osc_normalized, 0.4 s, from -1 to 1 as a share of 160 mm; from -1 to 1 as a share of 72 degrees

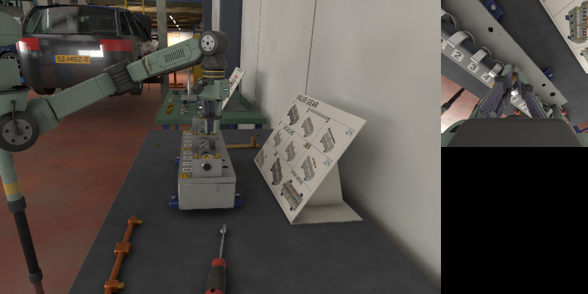R 780 77 179, 0 0 -100, 72 -69 0, 9. Base. Camera 729 -797 418, 8 94 -33, 100 -8 2

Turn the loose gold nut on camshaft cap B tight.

[0.010, -0.029, -0.001, 0.001, 0.000, -0.643, 0.99, 0.000, 0.000, 0.000]
